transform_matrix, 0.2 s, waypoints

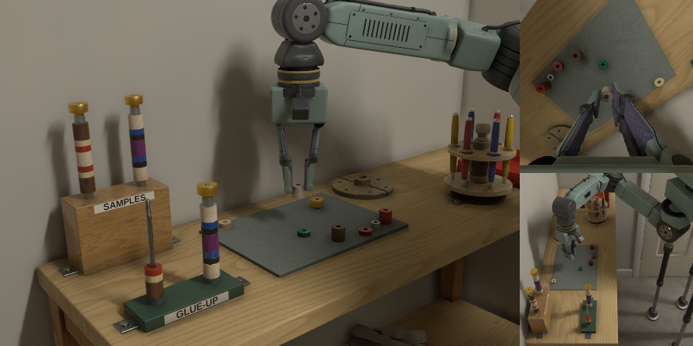R 665 -106 84, 0 0 -100, 91 42 0, 18. Camera 314 702 374, 44 -85 -30, -89 -45 -2
matrix: -0.424 0.906 0.002 0.665 0.906 0.424 0.003 -0.106 0.001 0.003 -1.000 0.084; gripper: 0.018

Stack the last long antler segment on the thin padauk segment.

matrix: -0.425 0.905 0.002 0.672 0.905 0.425 0.003 -0.071 0.002 0.003 -1.000 0.118; gripper: 0.000
